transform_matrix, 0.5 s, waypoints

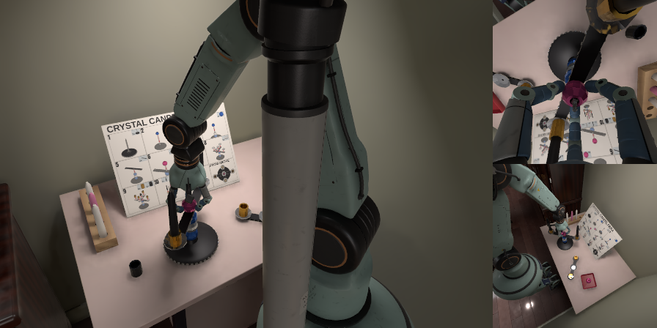R 359 48 167, 7 -4 -100, 89 44 4, 36, tips 0 -26 146, 22 13 146, -23 13 146. Base. Camera -165 403 769, 54 -59 -59, -70 -71 7
matrix: -0.442 0.895 0.068 0.359 0.895 0.445 -0.042 0.048 -0.068 0.042 -0.997 0.167; gripper: 0.036; thumb: 0.000 -0.026 0.146; index: 0.022 0.013 0.146; middle: -0.023 0.013 0.146
base: 0.000 0.000 0.000

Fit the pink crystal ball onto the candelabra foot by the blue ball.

matrix: -0.442 0.894 0.070 0.359 0.894 0.445 -0.042 0.048 -0.068 0.044 -0.997 0.162; gripper: 0.021; thumb: 0.000 -0.018 0.143; index: 0.013 0.009 0.143; middle: -0.013 0.008 0.143
